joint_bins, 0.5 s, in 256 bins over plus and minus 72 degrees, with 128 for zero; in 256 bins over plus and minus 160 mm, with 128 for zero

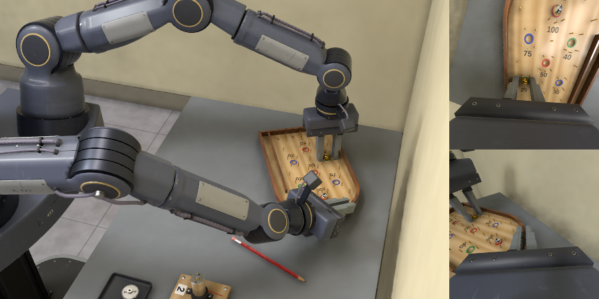R joints -11 85 0 50 97 26 42, 734 132 40, 57 73 -38, 80 -59 5, 7. L joints 4 69 -16 42 -3 65 107, 666 289 27, 2 -5 -100, -90 -43 0, 24. Torso joints 541. Camera 787 -671 893, -27 70 -66, 95 32 -4

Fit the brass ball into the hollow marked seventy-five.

127 128 125 128 131 129 128 0 128 128 128 128 128 128 128 22 129
